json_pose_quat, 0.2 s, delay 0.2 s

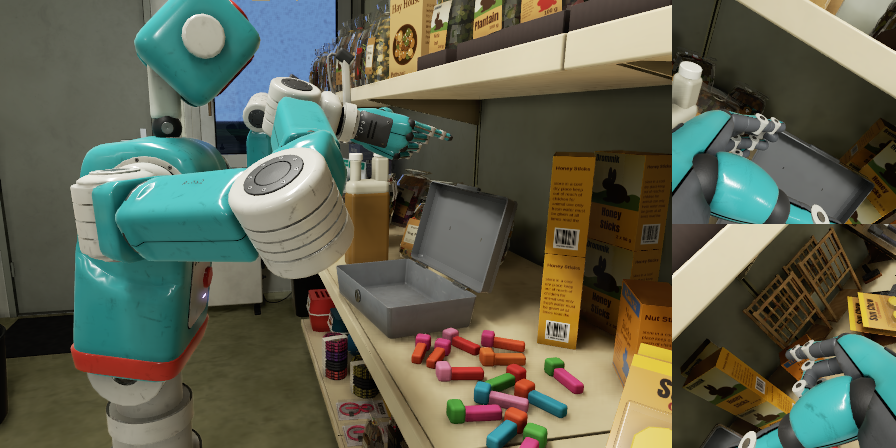R 378 -27 328, 68 73 -7, 69 -67 -26, 47, tips 10 -8 81, 10 69 82, 4 29 49, -7 26 43, -14 26 40. L 291 277 325, 80 -57 -19, -56 -82 10, 63, tips 10 8 81, 14 -69 82, 3 -70 83, -8 -70 80, -19 -69 68. Camera 282 -655 340, -1 98 -21, 100 1 0
{"right": {"position": [0.378, -0.027, 0.328], "rotation": [0.351, -0.703, -0.199, -0.586], "gripper": 0.047, "thumb": [0.010, -0.008, 0.081], "index": [0.010, 0.069, 0.082], "middle": [0.004, 0.029, 0.049], "ring": [-0.007, 0.026, 0.043], "little": [-0.014, 0.026, 0.040]}, "left": {"position": [0.291, 0.277, 0.325], "rotation": [0.224, 0.746, -0.195, 0.597], "gripper": 0.063, "thumb": [0.010, 0.008, 0.081], "index": [0.014, -0.069, 0.082], "middle": [0.003, -0.070, 0.083], "ring": [-0.008, -0.070, 0.080], "little": [-0.019, -0.069, 0.068]}}

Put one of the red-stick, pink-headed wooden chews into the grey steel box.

{"right": {"position": [0.387, -0.030, 0.305], "rotation": [0.333, -0.731, -0.187, -0.566], "gripper": 0.030, "thumb": [0.010, 0.006, 0.082], "index": [0.010, 0.057, 0.083], "middle": [0.004, 0.028, 0.050], "ring": [-0.006, 0.026, 0.044], "little": [-0.014, 0.026, 0.039]}, "left": {"position": [0.291, 0.277, 0.324]}}
